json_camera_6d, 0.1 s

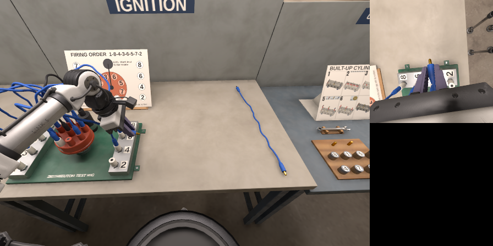R -191 28 589, 29 57 77, 14 77 -63, 15. Base. Head -2 47. Camera 634, 0 -68 -73
{"arm": {"position": [-0.191, 0.028, 0.589], "rotation": [0.948, -0.288, -0.138, 0.141, 0.766, -0.627], "gripper": 0.015}, "base": [0.000, 0.000, 0.000], "head": [-0.029, 0.821]}

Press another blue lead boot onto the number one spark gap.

{"arm": {"position": [-0.226, 0.032, 0.541], "rotation": [0.964, -0.084, -0.254, -0.096, 0.776, -0.623], "gripper": 0.000}, "base": [0.000, 0.000, 0.000], "head": [-0.030, 0.821]}
